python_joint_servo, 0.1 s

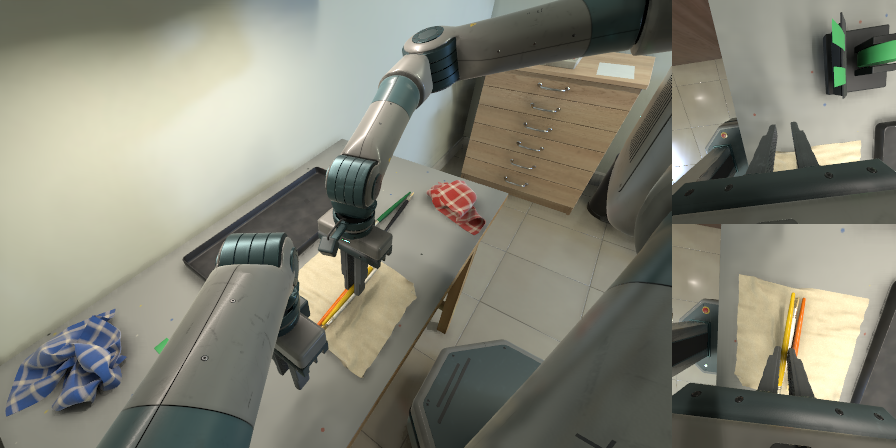R joints 76 -11 -106 88 -104 77 13, 432 204 837, 0 0 -100, 100 1 0, 13. L joints 62 77 -88 127 68 -74 -37, 403 415 863, 0 0 -100, 100 0 0, 26. Torso joints 774. Base. Camera 195 531 1378, 48 -56 -67, -79 -61 -5
right.servo_j([1.325, -0.199, -1.843, 1.535, -1.818, 1.346, 0.220])
right.gripper.move(0.013)
left.servo_j([1.080, 1.346, -1.543, 2.221, 1.195, -1.284, -0.642])
left.gripper.move(0.026)
torso.move(0.774)
base.move(0.000, 0.000, 0.000)

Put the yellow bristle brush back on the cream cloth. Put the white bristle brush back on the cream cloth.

right.servo_j([1.318, -0.199, -1.849, 1.530, -1.824, 1.341, 0.218])
right.gripper.move(0.007)
